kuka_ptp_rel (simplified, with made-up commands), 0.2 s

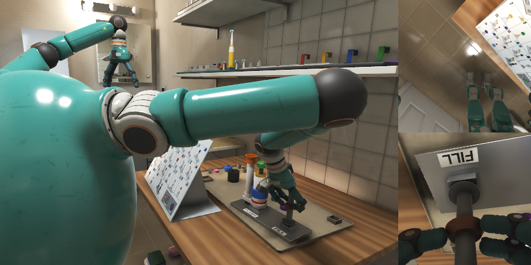R joints 35 102 -51 121 60 -61 1, 376 -509 87, 29 -32 -90, 69 72 -3, 28, tips 0 -24 129, 12 22 130, -12 20 130. L joints 116 55 -67 71 -72 115 -43, 492 193 442, 0 0 -100, 0 -100 0, 126, tips 0 75 145, 12 -74 147, -12 -74 147. Torso joints 482. Base. Camera -388 -502 463, 91 35 -21, 36 -93 1

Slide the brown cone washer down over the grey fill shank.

R: PTP_REL {A1 0.82, A2 -3.50, A3 -4.65, A4 -1.91, A5 -4.55, A6 1.19, A7 2.12}
R: GRIP(24.2)
L: PTP_REL {A1 -0.45, A2 -0.04, A3 -0.11, A4 -0.01, A5 -0.01, A6 -0.20, A7 -0.15}
SET_torso({t1 1.3})
